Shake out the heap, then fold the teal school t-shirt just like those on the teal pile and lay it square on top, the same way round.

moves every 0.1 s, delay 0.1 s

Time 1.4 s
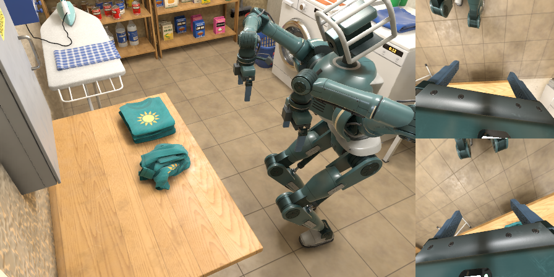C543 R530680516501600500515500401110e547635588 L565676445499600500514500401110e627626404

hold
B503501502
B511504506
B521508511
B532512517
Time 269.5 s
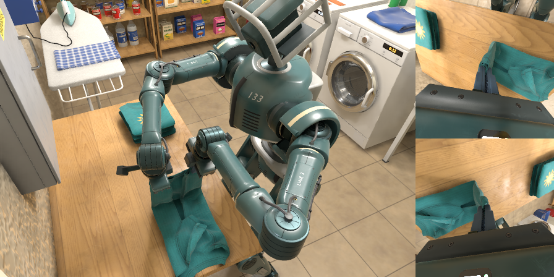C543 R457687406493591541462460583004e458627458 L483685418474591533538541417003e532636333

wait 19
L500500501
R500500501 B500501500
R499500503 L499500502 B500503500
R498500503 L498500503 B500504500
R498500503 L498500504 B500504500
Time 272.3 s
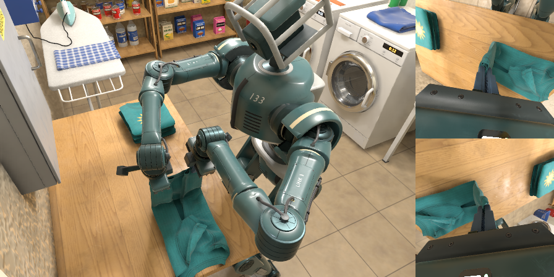C543 R457687406493591541462460583004e457626458 L483685418474591532538541417003e530636332

R497500507 L497500508 B499508500
R496500509 L496500509 B500509500
R495500509 L495500509 B500510500
R495500509 L495500508 B500510500
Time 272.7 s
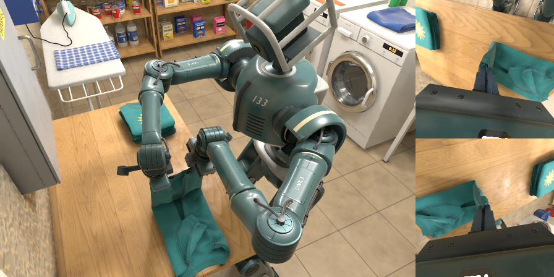C543 R457687406493591541462460583004e456626458 L483685418474591532538541417003e527636331

R496500510 L496500510 B500511500
R495499511 L495500511 B500512499
R494500511 L494500511 B499512499
R494500511 L494500511 B499513500
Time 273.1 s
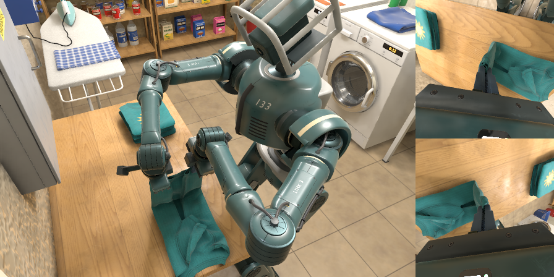C543 R457687406493591541463460584004e455625458 L483685418474591533537541417003e524635330

R494500513 L494500513 B500514500
R494499513 L494500513 B500514500
R493500513 L493500513 B500514500
R493500514 L493500514 B499515500
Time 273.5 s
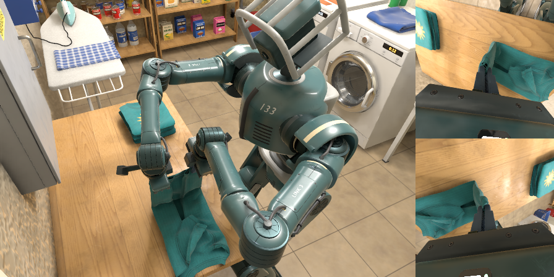C543 R457687406493591541463460584004e455624458 L483685418474591533538541417003e522635329

R493500514 L493500514 B499516500
R494500514 L493500513e488496512 B499516500
R493500515 L493500514 B500516500
R492500515 L493500515 B500517499
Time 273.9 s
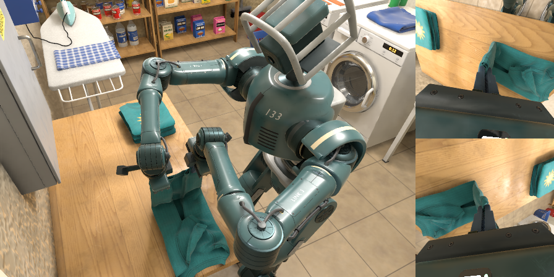C543 R457687406493591541462460583004e456624458 L483685418474591533538541417003e519635328

R492500515 L492499516 B500517499
R493500515 L492499515 B499517500
R492499516 L492500516 B499518500
R492499516 L493500516 B499518500
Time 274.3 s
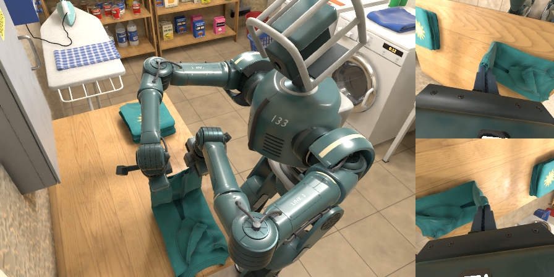C543 R457687406493591541463460584004e456623458 L482685419474591533538541417003e517634327

R492500516 L493500516 B500518500
R492500516 L492500516 B500517500
R492500516 L491500516 B500518500
R493500516 L492500516 B499518500
